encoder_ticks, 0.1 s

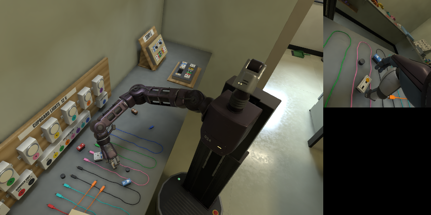R joints 43 69 -57 77 115 -71 -90, 424 -350 74, 0 0 -100, 11 99 0, 56, tips 13 5 104, 20 73 105, 5 74 105, -8 34 55, -18 33 50. Torso joints 742. Base. Camera 716 157 1026, -56 -45 -70, -70 71 10
2536,2830,1403,2928,3362,1237,1028,56,13,5,104,20,73,105,5,74,105,-8,34,55,-18,33,50,742,0,0,2048

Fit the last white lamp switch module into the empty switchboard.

2529,2824,1402,2917,3360,1242,1020,56,13,5,104,20,74,105,5,74,105,-8,34,55,-18,33,49,742,0,0,2048
